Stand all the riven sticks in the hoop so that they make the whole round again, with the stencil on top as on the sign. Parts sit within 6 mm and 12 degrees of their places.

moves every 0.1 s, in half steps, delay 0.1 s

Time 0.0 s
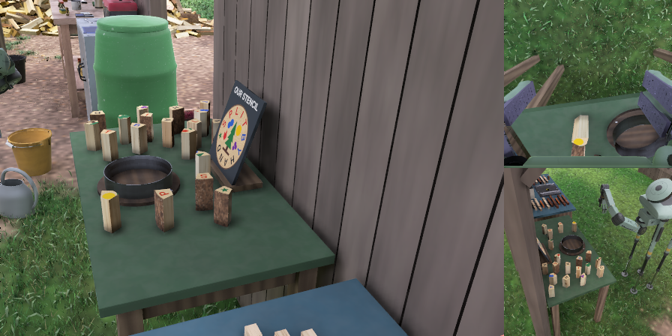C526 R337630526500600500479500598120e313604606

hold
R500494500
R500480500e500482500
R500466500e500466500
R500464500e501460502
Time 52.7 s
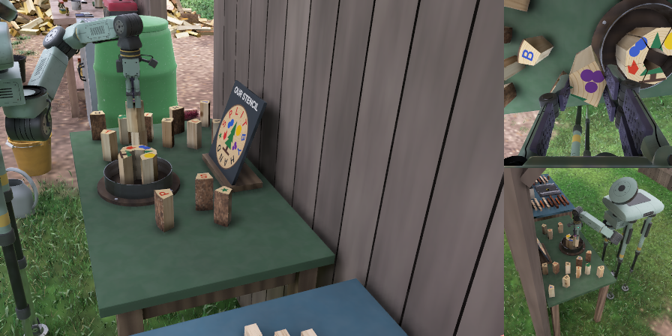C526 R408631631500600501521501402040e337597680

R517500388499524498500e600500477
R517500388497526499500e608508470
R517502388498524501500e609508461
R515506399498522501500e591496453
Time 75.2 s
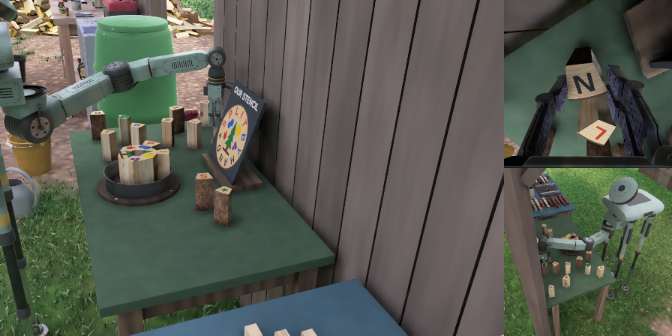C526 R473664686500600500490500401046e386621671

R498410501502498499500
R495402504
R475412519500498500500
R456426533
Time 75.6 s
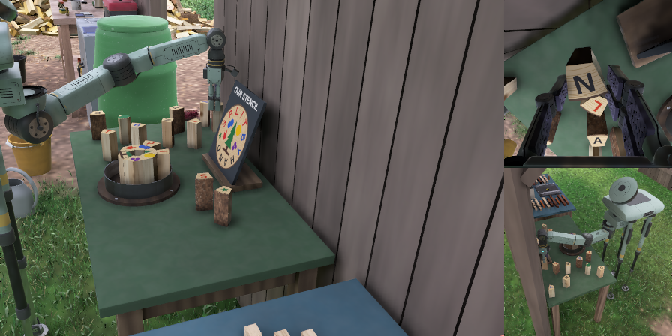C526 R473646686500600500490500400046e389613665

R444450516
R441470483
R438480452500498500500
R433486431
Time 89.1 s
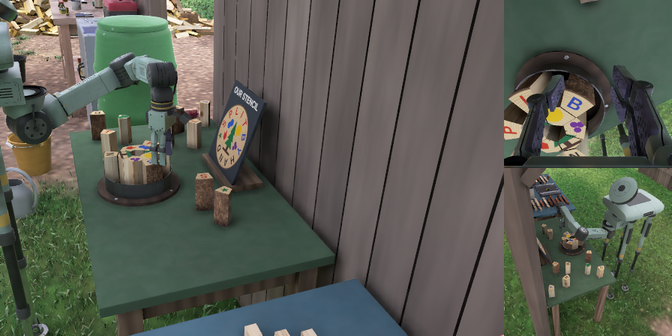C526 R444653574499600500481500402059e400609651

R598502442499434498500
R596502442499434498500
R596504441501434497500
R594508441501436497500
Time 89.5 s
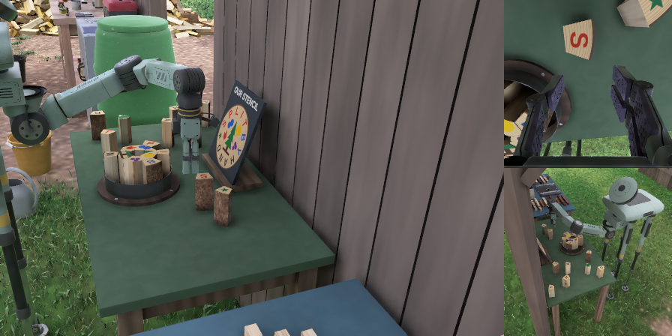C526 R464653562499600500529501404059e409607630

R591514444501438496500
R578520455501448496500
R561522463499460498500
R539520478499476498500
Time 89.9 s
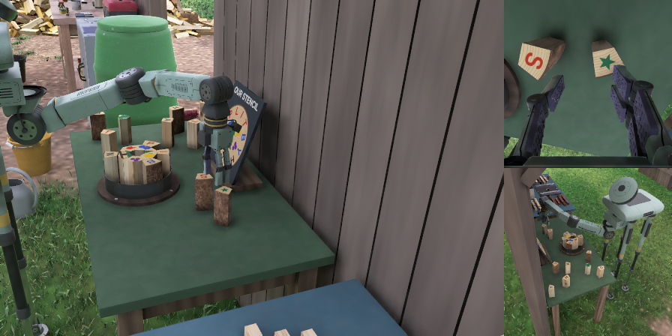C526 R483655550499600501568501426059e415611606

R521514488
R508506497501498497500
R502502499
hold
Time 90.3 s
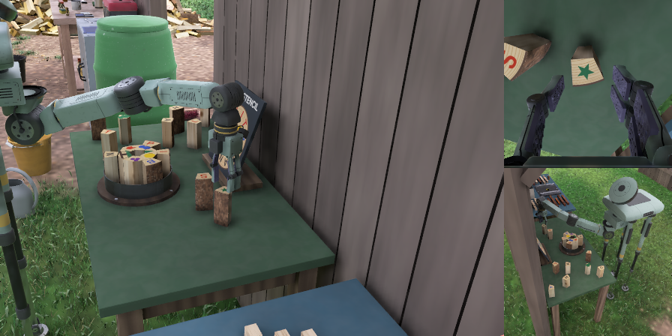C526 R488658547499600500575501434059e416614597

hold
hold
R502512499
R502526499
R503536501
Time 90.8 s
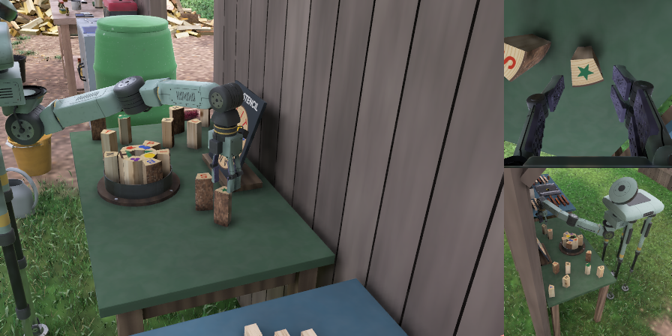C526 R489659547500600501575501434059e416615597

R501536502497500499500
R500526500
R500512500500500500479
R499504498
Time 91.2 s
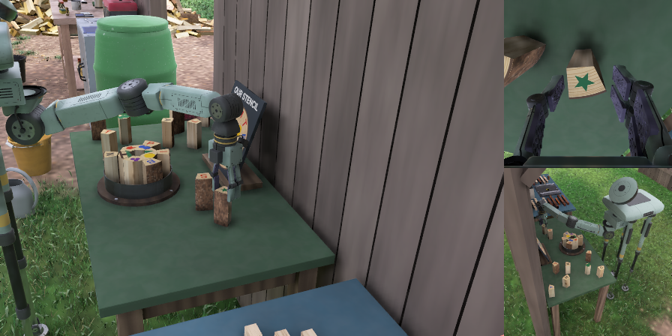C526 R489666547500600500575500434059e417617601

hold
hold
hold
hold
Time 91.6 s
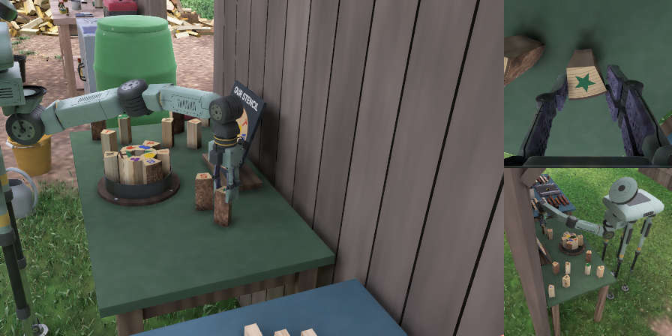C526 R489666547500600500575500434045e417618601

hold
R500488500
R499472503500502500500
R491446505500512500500
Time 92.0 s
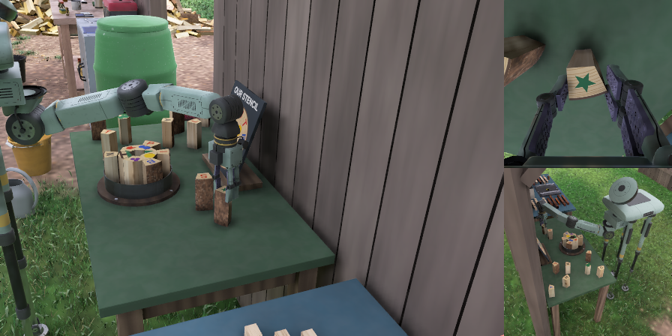C526 R489665547500600500575500434045e417617600

R483424512500526500500
R475404519500538500500
R467398527500546500500
R455402535500550500500
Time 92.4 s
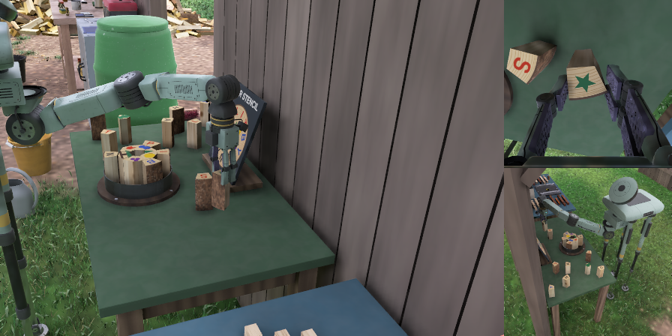C526 R486650549500600500563500422045e415610602

R444418545501548502500
R428442555501550502500
R417466566501550502500
R410486570501548502500e463490617
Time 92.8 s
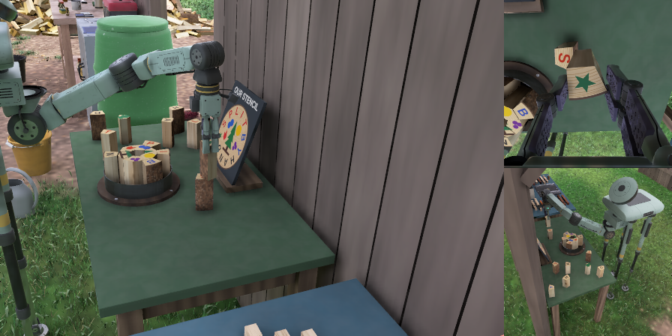C526 R474633558501600500530500405045e409600616

R408498571499548503500
R410502570499548504500
R409502573501550504500
R409500573501550502500
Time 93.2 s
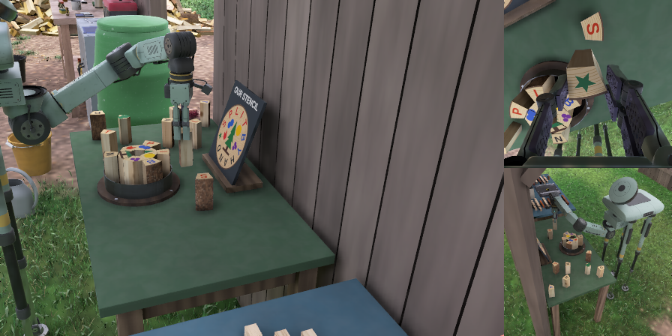C526 R454631574501600500494500400045e400599640

R407500571501550502500
R410502570499548504500
R410502570501548504500e452538574
R410500570501548502500e438526571
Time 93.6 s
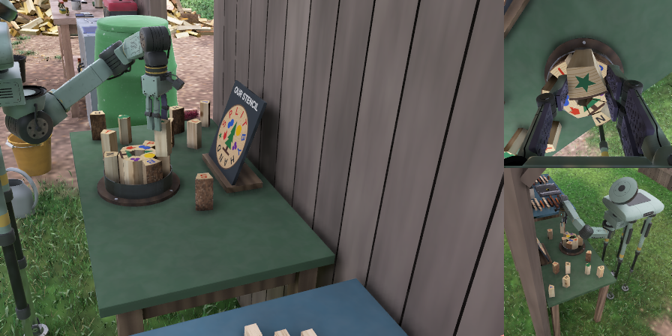C526 R435631589501600500458500409045e388602660

R409500573501550502500e419514571
R410500570499548504500e404500564
R412504568499548504500e393496557
R420506562501544502500e396500548
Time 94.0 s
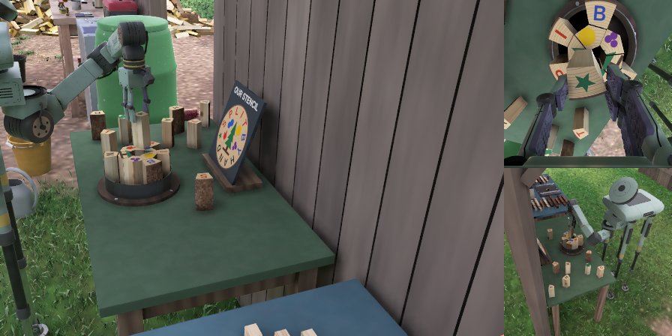C526 R415631604501600500428500431045e371606675

R430510555501536502500e410510539
R455510535501522502500e438508524
R476506517e464500511
R491502505e482494502
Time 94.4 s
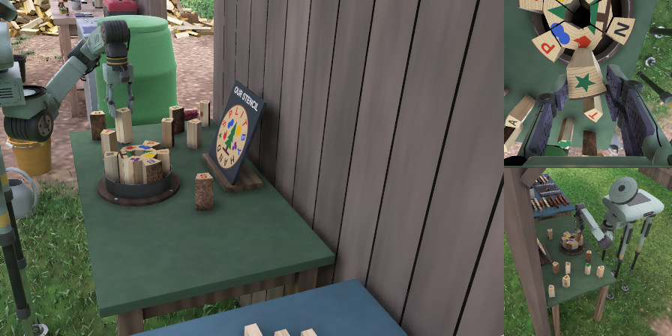C526 R401633616501600500412501452045e352607683

hold
hold
hold
R501510502498502501500
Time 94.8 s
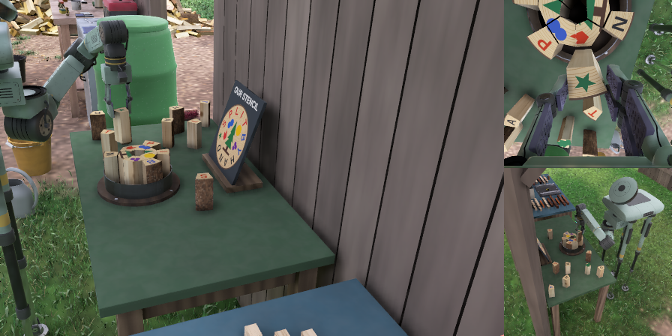C526 R400633616500600500412500453045e350606683

R499522503496502501500
R499534503
R500546500
R503560497e493518509
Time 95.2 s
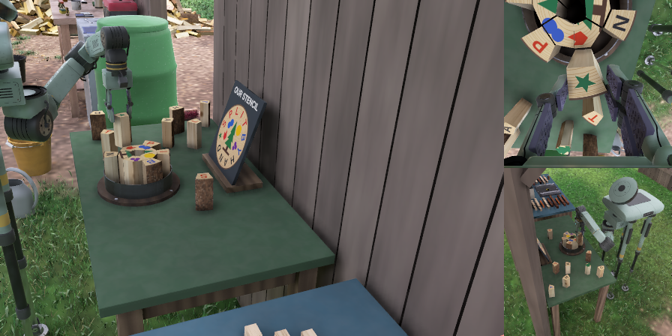C526 R399639617499600499412499453045e350609685

R503574497e479504505
R499580498e479506505
R500578500
R500560500
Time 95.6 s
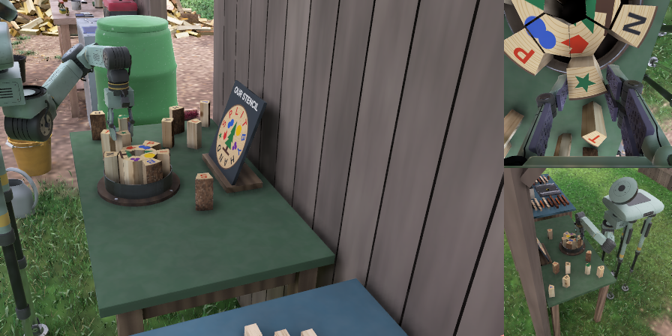C526 R400657616499600499412499453045e347614687

R500542500
R500524500
R500510500500500500510
R500504500500500500509
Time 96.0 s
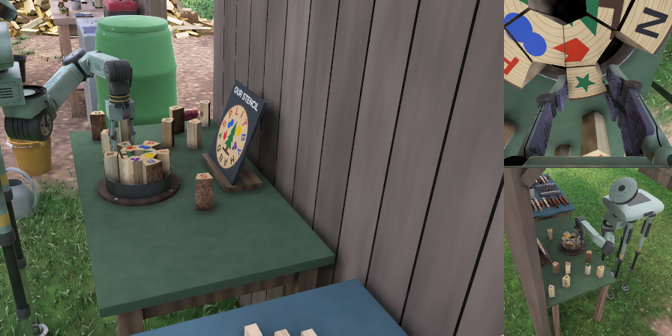C526 R400663616499600499412499453045e347616688

hold
hold
hold
hold
R500488500
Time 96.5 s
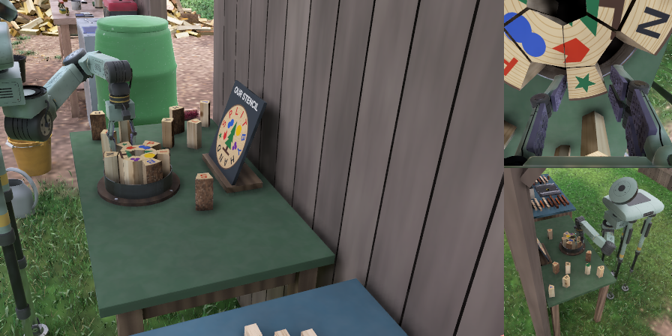C526 R400663616499600499412499453054e347617688

R501474502502500499500
R501460510
R506452523502496499517
R516464556500490500500
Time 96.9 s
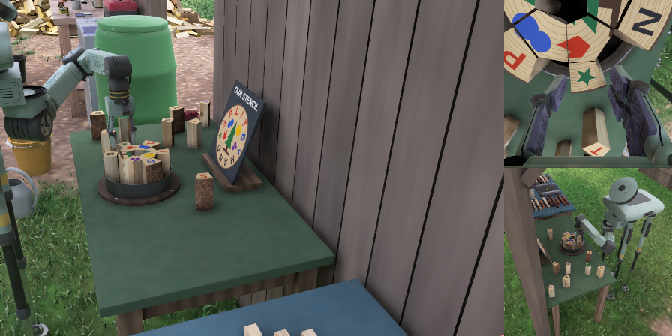C526 R400658617500600500412499453054e346615687

R524482585500486500500e455510510
R527494601500484500500e439492502
R529498604502484499500e444488499
R530500608502482499500e460502501
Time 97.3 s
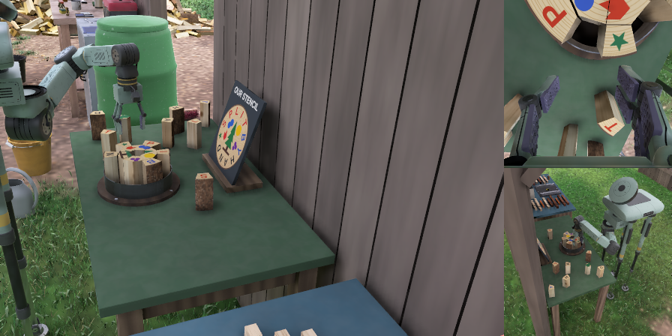C526 R405653633500600499416499445071e337614689

R531500606502482499500
R531502606502484499500
R529502604502484499500e483482493
R530500608502482499500e487476492
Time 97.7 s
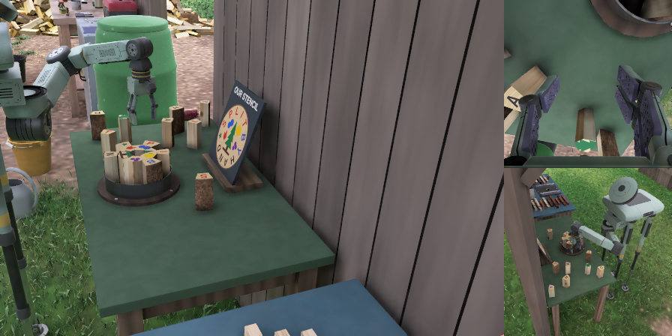C526 R411653656500600499424499435071e331616689

R530498608502482499500e499488496
R532500608502482499500
R532502608502482499500
R531502606502484499500
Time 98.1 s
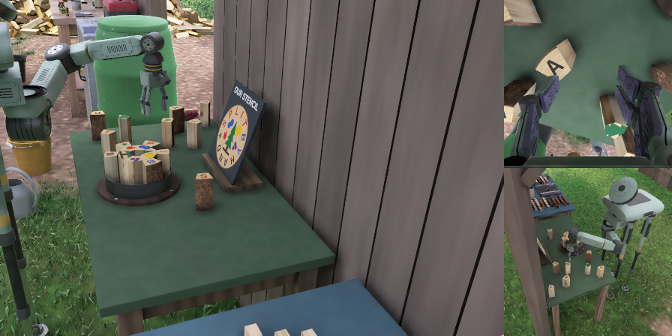C526 R418653682499600499434499425071e332613688

R532504608502484499500
R533506605502482499500
R532512601504482499500
R527518594504484499500
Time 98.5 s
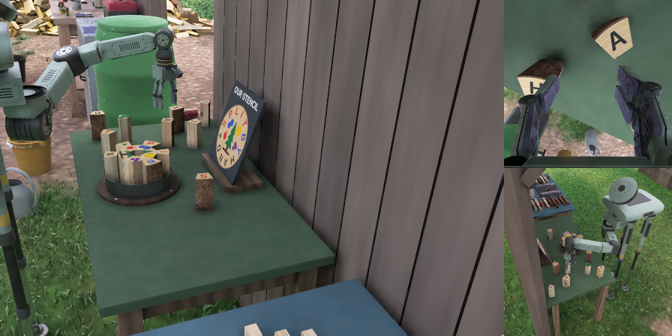C526 R424653702499600498443498418071e338614689

R523522577502488499500
R517518549
R510512522504498499500
R505506507
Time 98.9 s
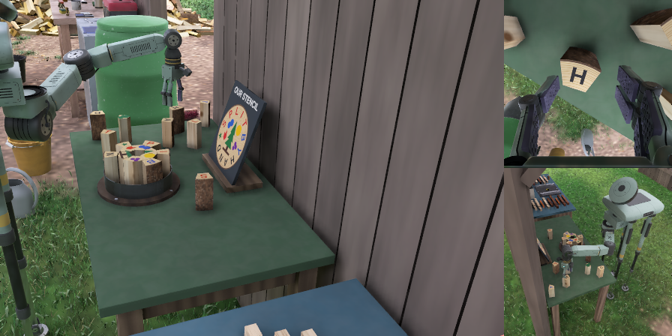C526 R428657718499600498451498413071e346617688

hold
hold
hold
hold
hold
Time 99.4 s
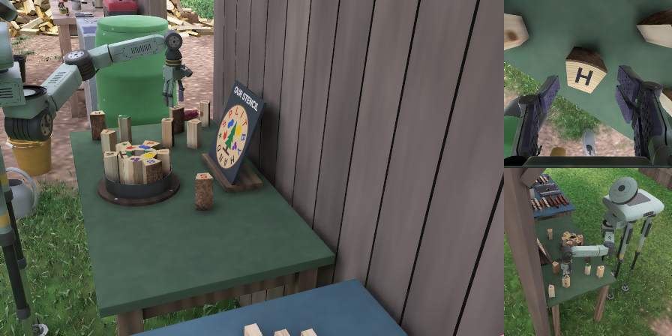C526 R429658719500600500451500413071e346617688

R502512499
R502526499
R501536502
R500536500
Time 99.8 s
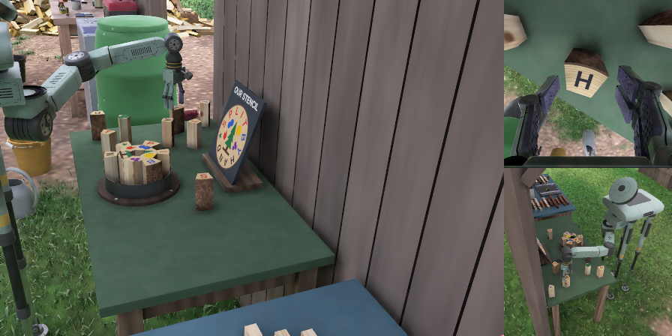C526 R429662719500600500451500413071e346619689

R500526500
R500512500500500500479
R500504500
hold
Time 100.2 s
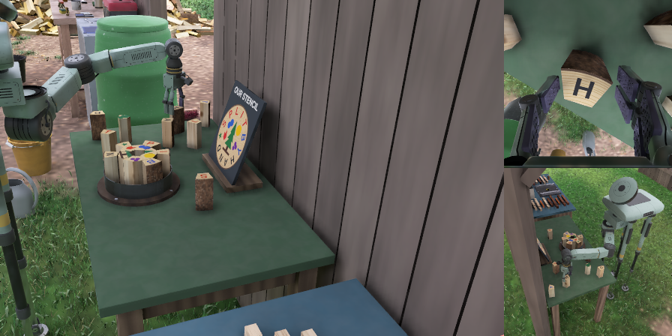C526 R429666719500600500451500413068e345621690

hold
hold
hold
hold
